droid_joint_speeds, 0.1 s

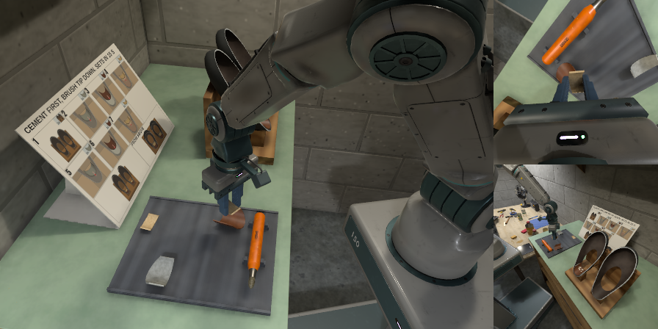R joints -17 37 -53 125 46 41 -12, 420 -178 106, 0 0 -100, 83 56 0, 26. Torso joints 554. Camera 501 311 665, -17 -73 -66, -98 19 4

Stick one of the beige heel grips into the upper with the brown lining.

[0.28, -0.11, -0.30, 0.02, -0.20, 0.14, 0.12, 0.81, -0.001]
